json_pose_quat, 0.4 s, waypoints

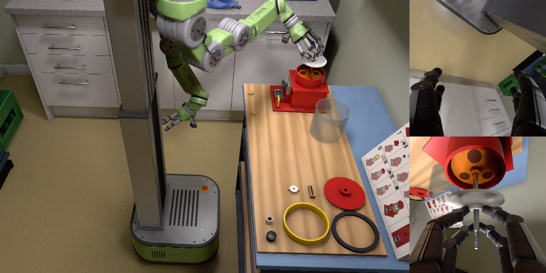R 583 166 1103, 68 -41 -61, 52 86 1, 20, tips 18 -21 147, 18 15 147, -18 5 146, -18 -7 146. L -2 258 611, -44 24 -87, -80 -55 25, 126, tips 18 74 147, 18 -74 147, -18 -74 147, -18 74 147. Base. Camera 175 -1187 1939, -2 71 -70, 100 4 1
{"right": {"position": [0.583, 0.166, 1.103], "rotation": [0.428, 0.241, 0.863, -0.116], "gripper": 0.020, "thumb": [0.018, -0.021, 0.147], "index": [0.018, 0.015, 0.147], "middle": [-0.018, 0.005, 0.146], "ring": [-0.018, -0.007, 0.146]}, "left": {"position": [-0.002, 0.258, 0.611], "rotation": [0.003, 0.841, -0.476, -0.258], "gripper": 0.126, "thumb": [0.018, 0.074, 0.147], "index": [0.018, -0.074, 0.147], "middle": [-0.018, -0.074, 0.147], "ring": [-0.018, 0.074, 0.147]}, "base": [0.000, 0.000, 0.000]}

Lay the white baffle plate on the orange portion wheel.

{"right": {"position": [0.583, 0.165, 1.044], "rotation": [0.428, 0.240, 0.864, -0.115], "gripper": 0.005, "thumb": [0.018, -0.010, 0.144], "index": [0.018, 0.000, 0.141], "middle": [-0.018, -0.008, 0.140], "ring": [-0.018, 0.006, 0.140]}}
